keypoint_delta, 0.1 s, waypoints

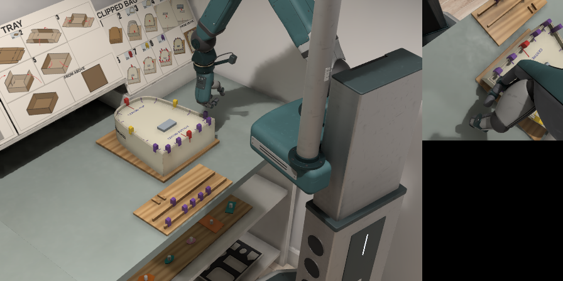R 21 1041 1577, 36 80 48, -44 60 -67, 15, tips 21 9 124, 20 38 112, 6 40 64. Base. Camera 1979, 0 60 80, 100 -1 0

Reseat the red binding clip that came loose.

R479500497476504509487499511t500500500i500500501m500500501 B499500500
